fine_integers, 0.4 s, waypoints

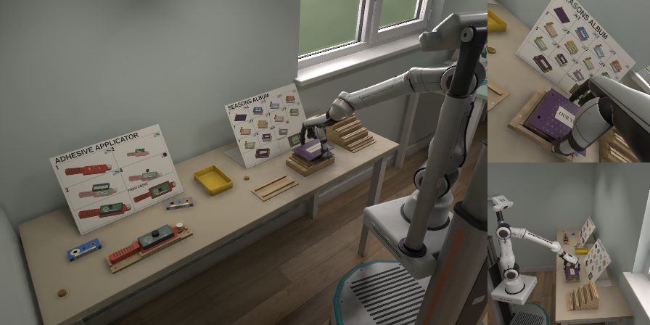R 524 232 81, 5 -3 -100, 95 30 4, 75, tips 21 0 177, 22 129 179, 9 64 89, -14 61 80, -31 59 72. Base. Camera -716 944 924, 80 -25 -54, -32 -95 -4
52421,23195,8090,18220,24932,79,7498,2133,18,17722,2152,12877,17865,914,6415,8886,-1414,6079,7952,-3106,5900,7233,0,0,0

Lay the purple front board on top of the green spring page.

52304,23526,7944,18231,24949,108,5962,2153,897,17817,2178,12042,17935,916,6417,8876,-1457,6052,7959,-3033,5852,7281,3,-4,1
